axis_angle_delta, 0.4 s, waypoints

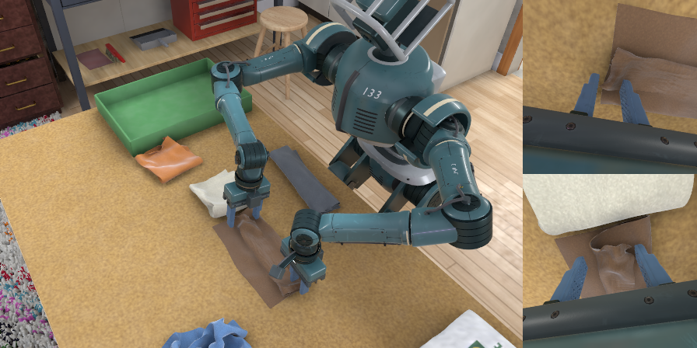R 470 28 27, 12 0 -99, -99 0 -12, 65. L 455 270 27, -1 -4 -100, 1 -100 4, 30. Base. Camera 871 787 999, -37 -62 -69, -86 51 1

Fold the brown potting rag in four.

right position: 0.0 0.0 -0.1; rotation: 0.01 -1.00 -0.04 0.4
left position: 0.0 0.0 -0.6; rotation: 0.38 -0.85 -0.37 0.1
base: 0.0 0.0 0.0
